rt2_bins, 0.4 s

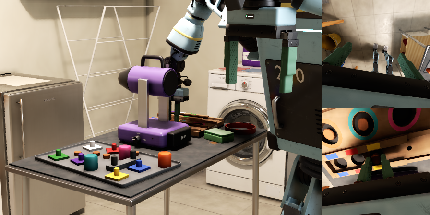R -34 -702 53, 0 0 -100, -37 93 0, 22. L 526 215 359, 0 0 -100, 0 -100 0, 110. Base. Camera 1165 781 483, -60 -78 -20, -79 61 0

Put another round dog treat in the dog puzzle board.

0 128 128 118 128 128 130 218 128 128 128 128 128 128 0 128 128 128
